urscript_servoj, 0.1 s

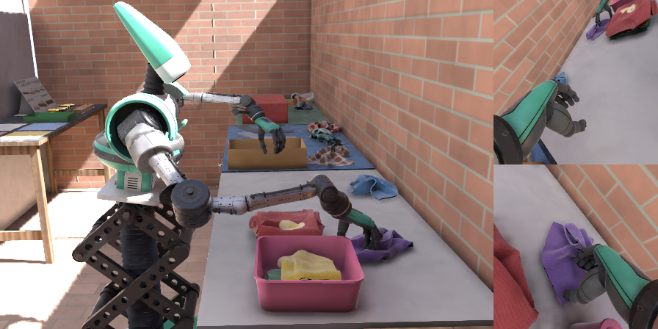R joints 49 46 -32 75 64 -59 -15, 635 -333 25, 4 1 -100, 92 39 4, 62, tips 15 8 124, 21 85 125, 4 85 125, -13 86 122, -27 88 109. L joints 94 99 -89 120 110 -46 -31, 440 326 140, 10 -10 -99, -73 67 -14, 40, tips 15 -19 124, 21 -75 125, 4 -74 125, -13 -74 122, -28 -77 109. Torso joints 223. Base. Camera 348 -1544 600, 0 96 -27, 100 0 -2
servoj([0.8578, 0.8092, -0.5578, 1.3126, 1.1220, -1.0229, -0.2656]) # right
rq_move(91) # right
set_thumb([0.015, 0.008, 0.124]) # right
set_index([0.021, 0.085, 0.125]) # right
set_middle([0.004, 0.085, 0.125]) # right
set_ring([-0.013, 0.086, 0.122]) # right
set_little([-0.027, 0.088, 0.109]) # right
servoj([1.6422, 1.7251, -1.5613, 2.0873, 1.9227, -0.7955, -0.5387]) # left
rq_move(148) # left
set_thumb([0.015, -0.019, 0.124]) # left
set_index([0.021, -0.075, 0.125]) # left
set_middle([0.004, -0.074, 0.125]) # left
set_ring([-0.013, -0.074, 0.122]) # left
set_little([-0.028, -0.077, 0.109]) # left
set_torso([0.223])
set_base([0.000, 0.000, 0.0000])

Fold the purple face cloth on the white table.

servoj([0.8526, 0.8028, -0.5598, 1.3018, 1.1189, -1.0113, -0.2717]) # right
rq_move(90) # right
servoj([1.6420, 1.7236, -1.5613, 2.0863, 1.9221, -0.7957, -0.5379]) # left
set_base([0.000, 0.000, -0.0001])
